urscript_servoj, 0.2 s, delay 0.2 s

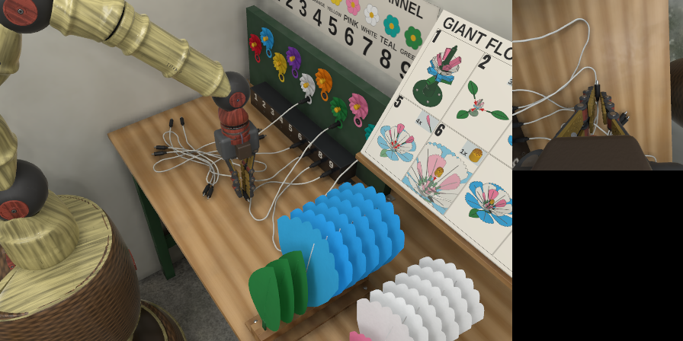R joints 10 -1 35 101 -7 44 89, 502 -106 67, 0 -9 -100, -100 7 0, 10. Torso joints 71. Camera 179 -831 919, 32 63 -71, 88 -48 -4
servoj([0.1727, -0.0200, 0.6124, 1.7624, -0.1243, 0.7754, 1.5533])
rq_move(235)
set_torso([0.071])

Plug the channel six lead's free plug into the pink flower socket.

servoj([0.1534, -0.0019, 0.5468, 1.6919, -0.2117, 0.7686, 0.9178])
rq_move(254)
